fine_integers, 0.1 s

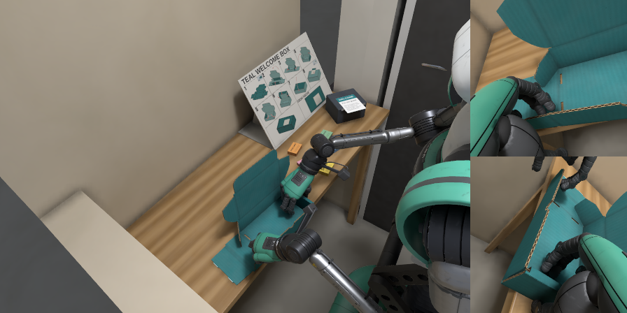R 400 2 18, 8 -2 -100, 30 95 0, 36, tips 15 20 124, 23 71 125, 6 72 125, -10 40 68, -21 39 59. L 376 197 46, 2 -18 -98, -99 -12 0, 50, tips 15 -14 124, 24 -79 125, 6 -79 125, -10 -40 66, -22 -39 60. Base. Camera 108 590 910, 47 -54 -70, -82 -55 -13
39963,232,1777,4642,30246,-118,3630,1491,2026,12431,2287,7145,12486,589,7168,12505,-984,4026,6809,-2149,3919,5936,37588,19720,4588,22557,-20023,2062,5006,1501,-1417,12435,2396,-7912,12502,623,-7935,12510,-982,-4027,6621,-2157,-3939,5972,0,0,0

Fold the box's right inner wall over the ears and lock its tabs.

39772,7,2146,4531,30432,-191,207,1791,4926,11631,2188,5845,12186,589,5868,12105,-980,4033,6569,-2062,3919,5648,37646,19726,4570,22554,-20019,2053,5011,1507,-1380,12438,2463,-7849,12481,626,-7890,12507,-984,-3984,6616,-2134,-3896,5959,1,5,0
